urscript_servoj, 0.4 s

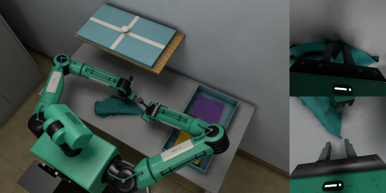R joints 109 39 -126 127 70 -32 6, 485 -65 88, 22 50 -84, 97 -5 23, 39. L joints 85 31 -102 109 76 -78 -100, 530 90 17, 9 1 -100, 0 -100 -1, 29. Torso joints 583. Base. Camera -51 -509 1452, 39 32 -86, 52 -85 -8
servoj([1.9033, 0.6872, -2.2021, 2.2115, 1.2135, -0.5511, 0.1007]) # right
rq_move(166) # right
servoj([1.4797, 0.5415, -1.7737, 1.8998, 1.3201, -1.3529, -1.7369]) # left
rq_move(188) # left
set_torso([0.583])
set_base([0.000, 0.000, 0.0000])

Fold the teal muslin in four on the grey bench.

servoj([1.4726, 0.5402, -1.7772, 1.8948, 1.3129, -1.3475, -1.7381]) # left
set_base([0.000, 0.000, -0.0001])
